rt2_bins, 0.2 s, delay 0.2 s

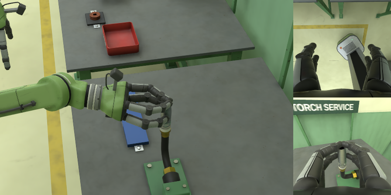R 465 -602 229, 61 -77 -16, -78 -62 0, 0, tips 18 -5 146, 18 5 146, -18 16 146, -18 -18 146. L 381 -74 186, 1 -3 -100, -64 -77 1, 126, tips 18 74 147, 18 -74 147, -18 -74 147, -18 74 147. Base. Camera -165 -1101 979, 56 49 -67, 66 -75 0

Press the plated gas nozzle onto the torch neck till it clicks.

0 127 128 125 128 128 128 254 128 128 128 128 128 128 128 128 128 128 128 128 128 128 128 128 128 128 0 128 128 128 128 128 128 128 128 128 128 128 128 128 128 128
